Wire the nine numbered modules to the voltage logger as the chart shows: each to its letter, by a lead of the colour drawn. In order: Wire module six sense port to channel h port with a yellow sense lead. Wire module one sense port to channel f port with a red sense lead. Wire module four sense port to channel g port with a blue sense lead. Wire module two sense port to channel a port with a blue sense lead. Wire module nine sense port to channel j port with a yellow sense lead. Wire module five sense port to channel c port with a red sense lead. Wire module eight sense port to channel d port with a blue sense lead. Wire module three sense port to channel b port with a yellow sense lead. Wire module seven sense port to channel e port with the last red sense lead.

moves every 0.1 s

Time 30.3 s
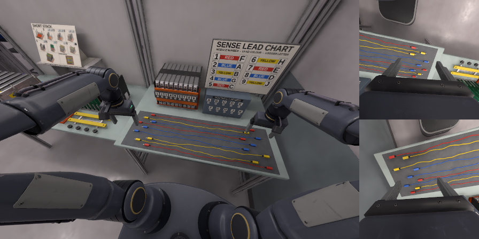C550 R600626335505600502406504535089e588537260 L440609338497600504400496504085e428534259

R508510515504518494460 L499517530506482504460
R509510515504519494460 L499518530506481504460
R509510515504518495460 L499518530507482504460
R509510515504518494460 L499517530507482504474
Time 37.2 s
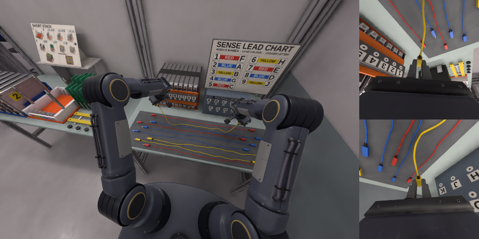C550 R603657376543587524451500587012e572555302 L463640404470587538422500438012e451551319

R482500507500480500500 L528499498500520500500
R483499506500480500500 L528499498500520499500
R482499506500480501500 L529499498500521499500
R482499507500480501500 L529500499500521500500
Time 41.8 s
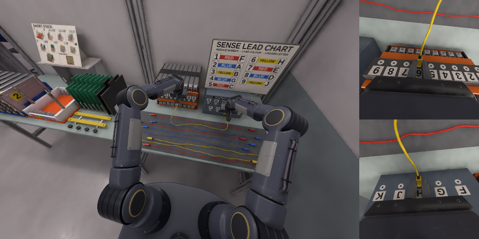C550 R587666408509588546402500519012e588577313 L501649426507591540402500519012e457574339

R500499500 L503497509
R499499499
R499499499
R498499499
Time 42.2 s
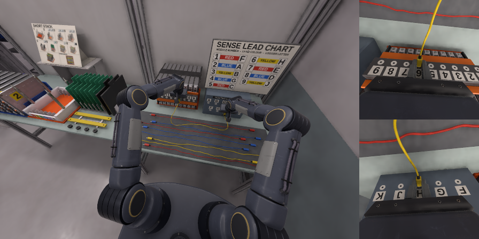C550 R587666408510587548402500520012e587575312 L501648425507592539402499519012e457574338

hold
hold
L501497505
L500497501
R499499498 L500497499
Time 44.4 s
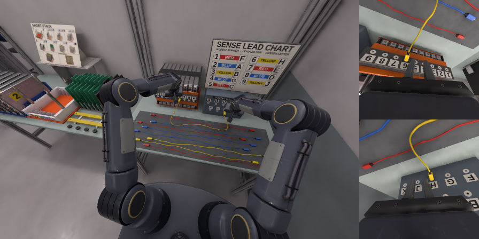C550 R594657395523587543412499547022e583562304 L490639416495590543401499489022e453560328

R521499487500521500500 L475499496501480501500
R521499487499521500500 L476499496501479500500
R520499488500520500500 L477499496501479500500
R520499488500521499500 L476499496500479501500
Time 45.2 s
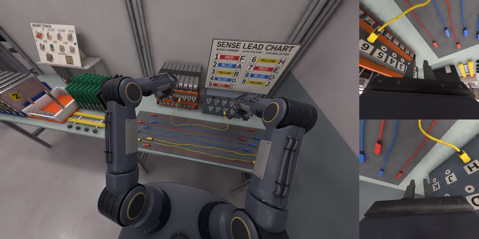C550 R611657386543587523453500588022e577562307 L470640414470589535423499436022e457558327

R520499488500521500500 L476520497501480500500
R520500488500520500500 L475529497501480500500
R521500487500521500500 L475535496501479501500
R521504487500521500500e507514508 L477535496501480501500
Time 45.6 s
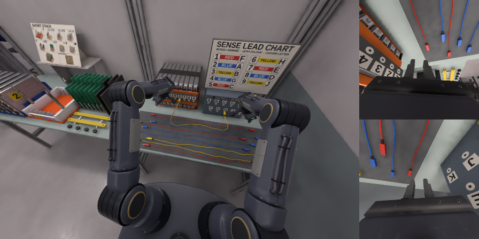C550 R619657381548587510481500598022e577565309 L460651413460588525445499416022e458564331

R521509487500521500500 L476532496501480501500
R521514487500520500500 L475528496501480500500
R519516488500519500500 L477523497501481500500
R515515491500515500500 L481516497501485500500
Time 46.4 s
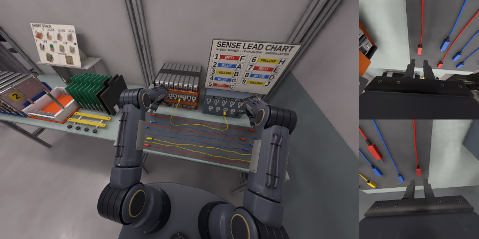C550 R631666374547588491520500598022e581577314 L447666411452587509481500402022e459577338

R499500499
hold
hold
R502509498 L502509499
R504518498 L502518499
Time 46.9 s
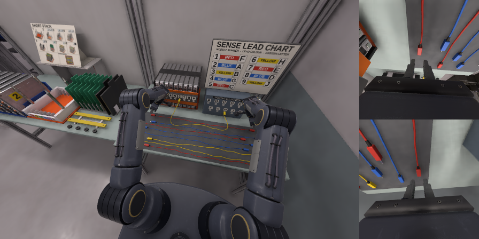C550 R631668375547588491520500598022e581578315 L447668411453587510481501402022e459577339

R504523498 L502523499
R501520499 L500520499
R500514499 L500515498
R500508499 L499508498
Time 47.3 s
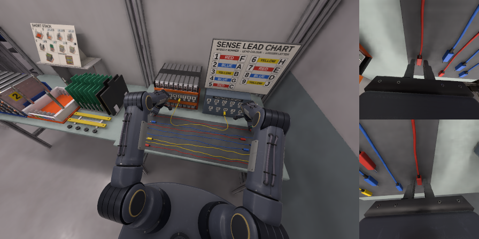C550 R632676374547588490520500598022e582583317 L447676411452587510481500402022e460582341

L500503499
hold
hold
R499500499500500500478 L500500499500500500478
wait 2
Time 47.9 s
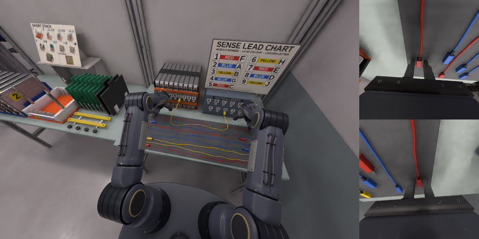C550 R632677374547588490520500598022e582583317 L447677411452587510481500402022e460583341

hold
hold
hold
hold
hold
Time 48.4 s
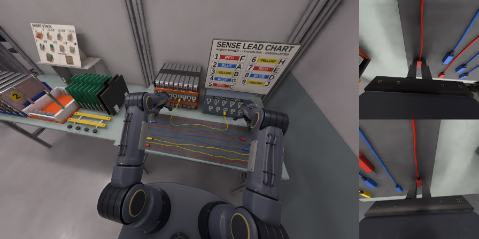C550 R632677374547588490520500598012e582583317 L447677411452587509481500402012e460583341

R500495499 L499494500
R499488500500499500500 L499486500500501500500
R495477500500497499500 L500473499500504500500
R488469501500494499500 L501464498500507500500
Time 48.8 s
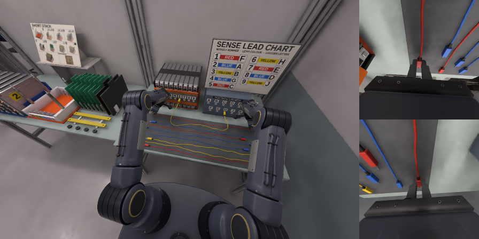C550 R631671374548587492517500599012e581580316 L447670411453587511477500403012e460579339

R479464503500488500500 L502459497500511500500
R471465505500483500500 L502458498500516500500e488470483
R467471505500481500500 L503459498500519500500e485471482
R465478506499480500500 L503459498500520500500
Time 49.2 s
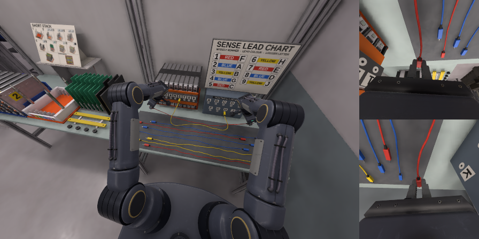C550 R619658377549587503494500600012e576567310 L449653411457587522456500410012e455566332

R465488506499480501500 L503461498500520500500
R464495507500479501500 L503463499500521500500
R465499506500480500500 L503473498500520500500
R465499507500479500500e495491494 L503483499500520500500
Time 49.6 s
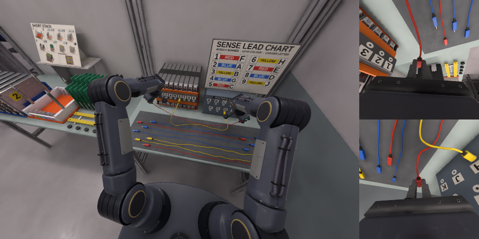C550 R605657380546587516465501594012e571560307 L450641410465587533431500427012e449556324

R465500506500479500500e497493494 L503493499500520500500
R465500506501479501500 L503498499500520500500
R465500506500480501500 L503499498500520500500
R466499506500480500500 L503499498500521500500
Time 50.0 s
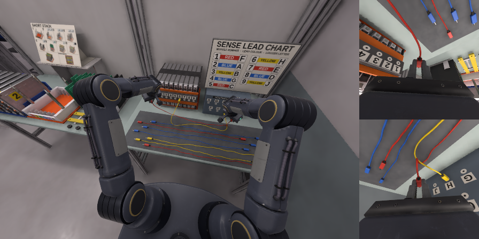C550 R590657383538588529439500579012e570557304 L451639410475587542413500450012e444553320

R465499506500480500500 L503499498500521500500
R465499506500480500500 L503500499500520500500
R466501508500479500500 L503500500500520499500
R466503511500479501500 L504502502500521499500
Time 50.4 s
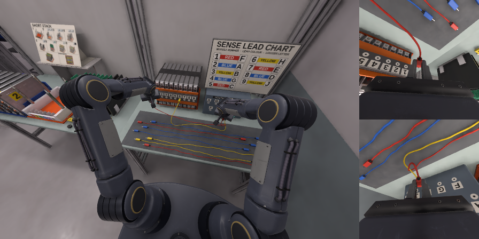C550 R576657386529587539419501558012e568555303 L453640410489588547403500477012e437552317

R467508516500479501500 L505506508500520500500
R469512521500479500500 L507511514500520500500
R471514524501480500500 L507514517500520500500
R473513523501482501500 L506513516500519500500
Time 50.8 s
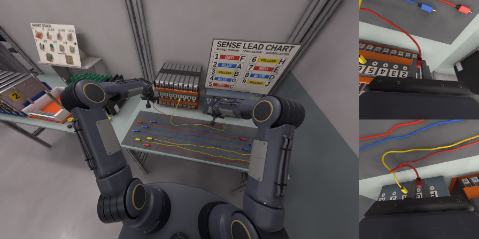C550 R563662395516588546405501532012e569561307 L455645416503588548400500505012e431558320

R478511519501485501500 L505511513501516500500
R485508514500489500500 L504508510501511500500
R492505508500494500500 L503504506500506500500
R497502504 L502502503
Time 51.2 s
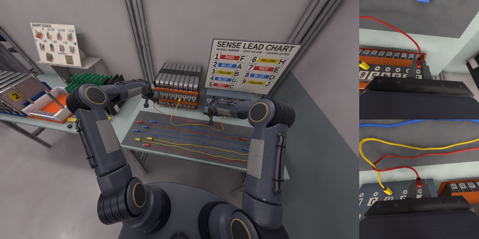C550 R558665401510588547402500519012e571567312 L456648421509588547402500519012e427564324

R500501501 L501501501
hold
hold
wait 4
R503499506501499500500 L501499505501500500500
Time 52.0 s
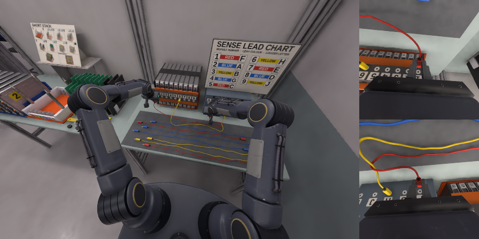C550 R558665401510588547402500519012e571568312 L456648421509588547402500519012e427565325

R505499513502499499500 L502499511
R505500514502500500500 L503499512
R503500510 L503499509
R502499507501500500500 L502498507
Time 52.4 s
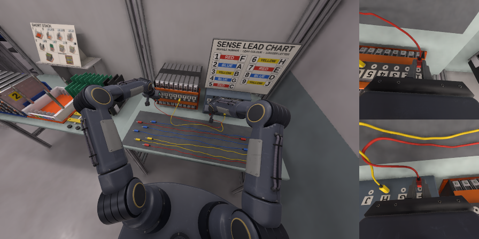C550 R559666406509587549402500519012e571571314 L457648425509587548402500519012e429568328

R502498506 L502498506
R501499505 L502499505
R501499504 L502499505
R501499502
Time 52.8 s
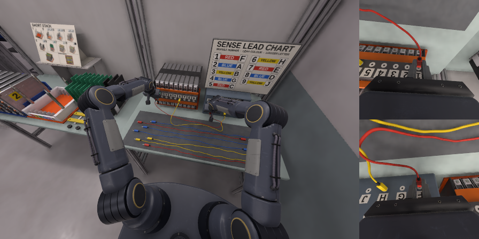C550 R560665409510587549402500519012e571573315 L458648428509587548402500519012e430570329

R501499501
hold
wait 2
R502499505 L501499503
R503499509 L502499508
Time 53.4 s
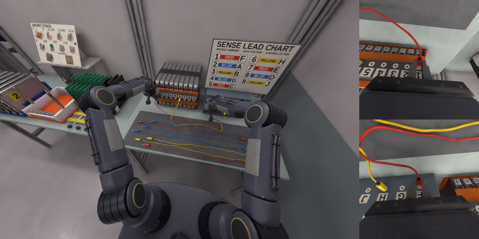C550 R560665409510587549402500519012e571574316 L458649429509587548402500519012e430570330

R503499511 L503498511
R503499511 L503498510
R503499510 L503498508
hold
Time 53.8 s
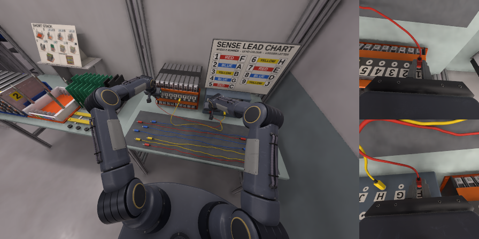C550 R560666412510587548402501519012e572576318 L458649432509588547402500519012e432573333

hold
hold
R503499508 L502498506
R503499509 L503498508
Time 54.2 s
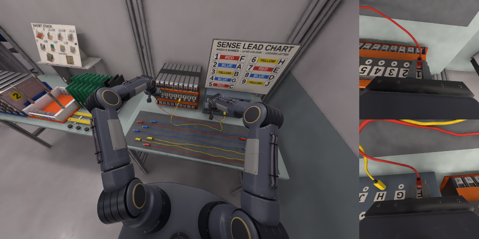C550 R560666412510587548402501519012e572577318 L458649433509588547402500519012e432574334

hold
hold
R502499505 L502499504e495501499
R501499501 L501499500
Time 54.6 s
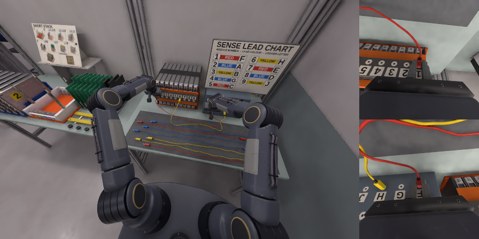C550 R560666412510587548402500519012e572577318 L459649433509588546402500519012e432574334

R501499499 L501498498
R501499498 L501498498
L501498498
hold
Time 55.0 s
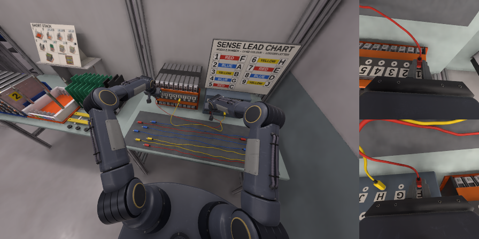C550 R560666411509587549402500519012e572575316 L458649431509587548402500519012e431573332

hold
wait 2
L502497497
R502498497
L502497496
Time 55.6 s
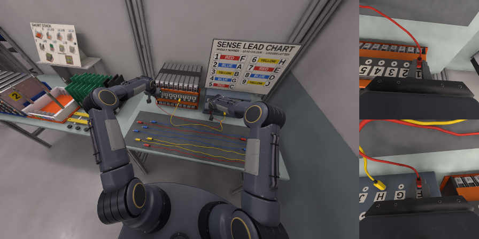C550 R560666411509586549402500518012e572574315 L458649431509587548402500519012e431573331

hold
hold
R501498497500501500514 L501497496500501500515
R501498497500501500510 L501497496500501500510
hold
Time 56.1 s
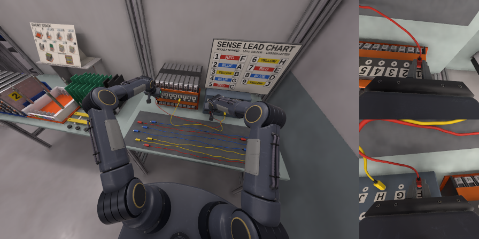C550 R560666410509586549402500519012e572574315 L458649431509587548402500519017e430572331

hold
hold
hold
R500499498e504503501 L500498498
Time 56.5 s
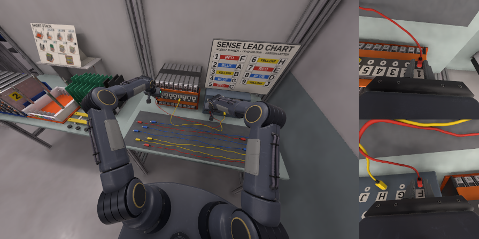C550 R560665411510586549402500519022e571574316 L458648431509587548402500520022e430572331

R500495495 L500494495
R502489489500501500500 L499488490500498500500
R505482483500504500500 L498483484500495500500
R513480476500509500500 L497480479500491500500
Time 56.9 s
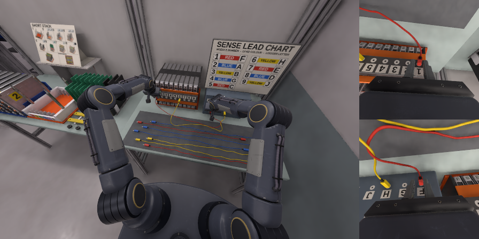C550 R561662407511587549402500521022e573570313 L458645427508587548401500517022e430568328

R523482472500514500500 L497482477500486500500
R530488471500518500500 L497487478500482500500
R533494474500520500500 L497494481500480500500
R534498476500521500500 L497498483500479500500
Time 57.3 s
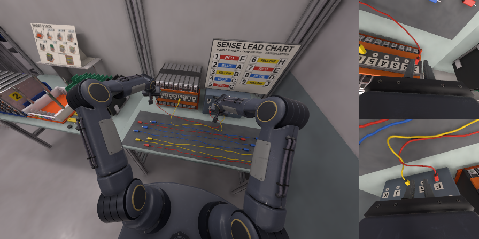C550 R572657396522586545410500543022e571560307 L456640419497587549400500493022e434558322

R535500477500521501500 L498499484500480500500
R535500477499520501500 L498499484500480500500
R535499477499520500500 L498499484500479500500
R535499477500520500500 L498499484500479500500
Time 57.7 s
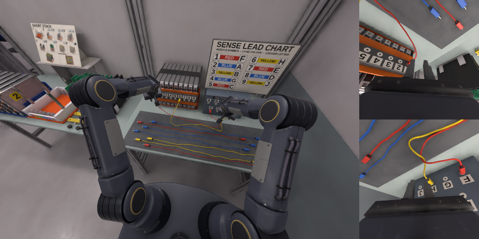C550 R586657387533587537426500568022e571557304 L455640413483587546406500465022e441553320

R534499478500520500500 L498499485500480500500
R535499478500521500500 L497499484500480500500
R535500477500521500500e507501499 L498500484500480500500
R535500477500520500500 L498505485500479500500
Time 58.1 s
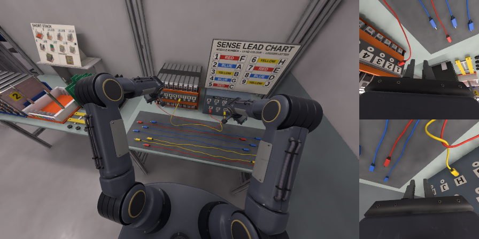C550 R601657378542587526449499586022e572556302 L454639407471587539420501440022e447551319

R535499477499520500500 L498514485499479500500e511507508
R535499478499521500500 L497524485499479500500
R535499478500521500500 L496531485500480500500
R534501478500520500500 L498534484500480500500
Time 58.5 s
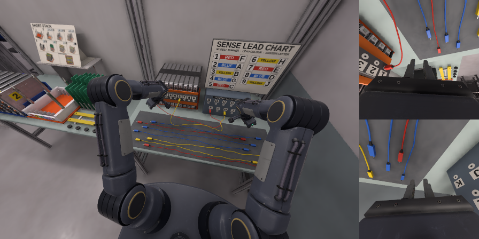C550 R615657370548587512476500597022e576556302 L453648401461587529441500419022e452554323

R535505476500520500500 L498534484500480500500
R535510477500520500500 L498531485500480500500
R535515478500520500500 L496526485500480500500
R529516481500517500500 L497520487500482500500
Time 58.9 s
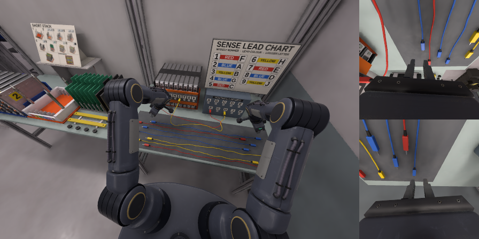C550 R629660361549587498504500600022e580560304 L452661395454587516466500406022e458560328

R522515485500513500500 L498514490500486500500
R513510491500508500500 L499509493500492500500
R506507495 L499505496
R501503498500501500500
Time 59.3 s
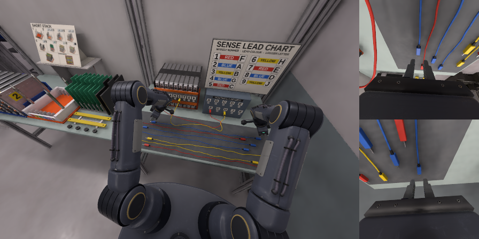C550 R636665357548587492517500598022e583564306 L451666393452587510480500402022e460563330

L500500499
hold
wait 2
L499500500
R499499500 L499500501
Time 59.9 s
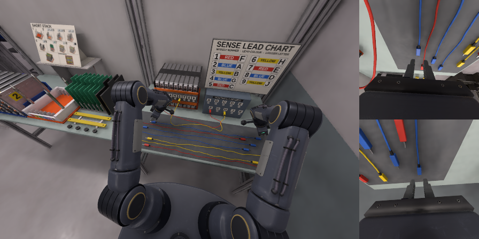C550 R636666357548587491518500598022e583565306 L452666393452587510479500402022e460563330

R498499501 L499500501
L499500500
hold
hold
